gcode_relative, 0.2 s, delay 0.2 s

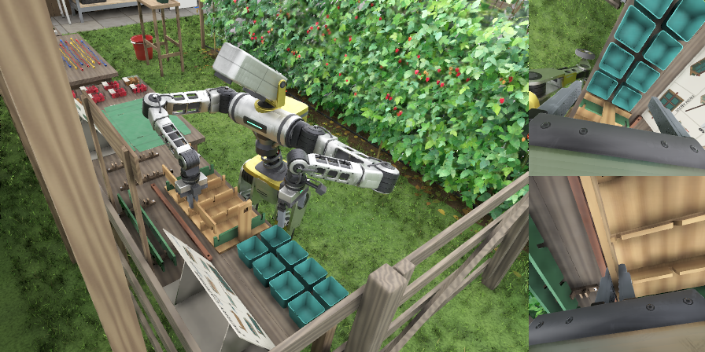R 391 -56 110, 0 0 -100, -98 21 0, 8. L 290 330 245, 0 0 -100, 100 10 0, 110. Base. Camera 1059 843 1105, -61 -50 -61, -66 75 4

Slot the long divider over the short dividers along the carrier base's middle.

T1 G91 G1 X-18.0 Y5.5 Z-9.1 A0.0 B0.0 C0.0 S0.4
